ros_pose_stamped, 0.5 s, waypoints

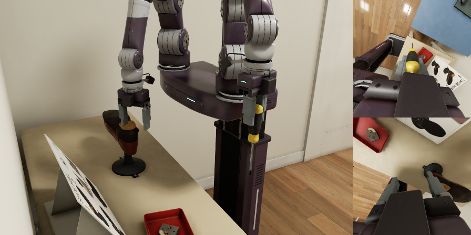R 321 -11 282, -1 1 -100, 55 -84 -1, 76. L 180 398 419, 0 0 -100, 99 14 0, 29. Base. Camera 798 1023 795, -48 -78 -40, -85 53 -1
right_pose: {position: {x: 0.3212, y: -0.0109, z: 0.2818}, orientation: {x: -0.958, y: -0.287, z: 0.001, w: 0.007}}
right_gripper: {position: 0.0762}
left_pose: {position: {x: 0.1798, y: 0.3980, z: 0.4193}, orientation: {x: -0.655, y: -0.755, z: 0.001, w: 0.000}}
left_gripper: {position: 0.0285}
base: {forward: 0.0000, left: 0.0000, turn_left: 0.000}

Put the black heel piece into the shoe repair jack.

right_pose: {position: {x: 0.2940, y: -0.2087, z: 0.2800}, orientation: {x: -0.985, y: -0.173, z: 0.003, w: 0.004}}
left_pose: {position: {x: 0.1795, y: 0.3971, z: 0.4198}, orientation: {x: -0.655, y: -0.756, z: 0.000, w: 0.001}}
left_gripper: {position: 0.0000}
base: {forward: 0.0000, left: 0.0001, turn_left: 0.000}
